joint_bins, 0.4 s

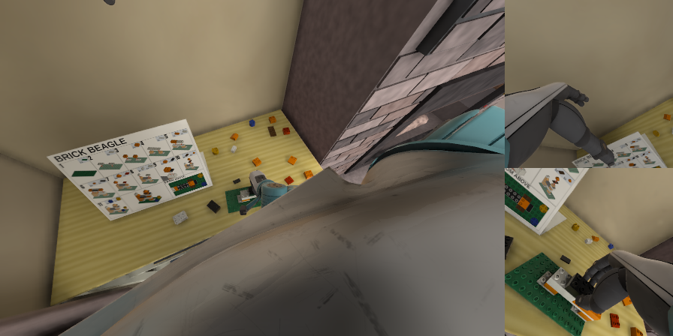R joints -2 33 -52 123 -22 -83 79, 290 -169 799, 1 1 -100, 95 -31 0, 25, tips 15 25 124, 23 65 125, 5 65 125. L joints 107 -5 -56 63 50 -107 54, 541 -30 1323, 0 0 -100, -100 0 0, 96, tips 15 12 123, 21 -106 124, 4 -106 125. Torso joints 380. Base. Camera 99 -33 1417, 40 -25 -88, -53 -85 0

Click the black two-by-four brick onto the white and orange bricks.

128 128 128 124 127 132 130 27 128 128 128 128 128 128 128 128 128 128 128 128 127 128 128 128 255 128 128 128 128 128 128 128 128 128 128 128 128 128
